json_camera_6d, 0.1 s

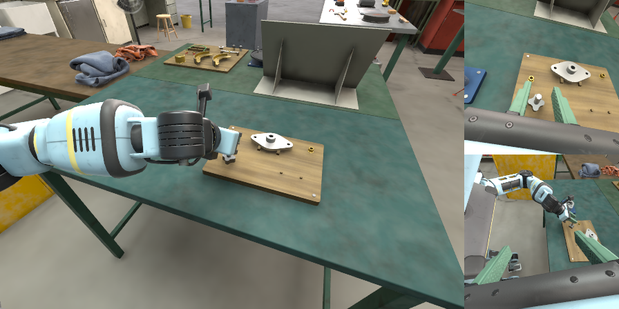R 209 -46 87, -76 21 62, 25 -78 57, 110. L -11 -42 525, 33 -6 94, 91 27 -30, 36. Camera 422, 0 -74 -68
{"right": {"position": [0.209, -0.046, 0.087], "rotation": [-0.605, -0.584, -0.541, 0.251, -0.785, 0.567], "gripper": 0.110}, "left": {"position": [-0.011, -0.042, 0.525], "rotation": [0.236, -0.960, -0.147, 0.915, 0.271, -0.299], "gripper": 0.036}}

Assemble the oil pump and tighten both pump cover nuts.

{"right": {"position": [0.209, -0.046, 0.087], "rotation": [-0.605, -0.584, -0.541, 0.251, -0.785, 0.567], "gripper": 0.110}, "left": {"position": [-0.011, -0.042, 0.525], "rotation": [0.237, -0.960, -0.146, 0.915, 0.271, -0.299], "gripper": 0.036}}
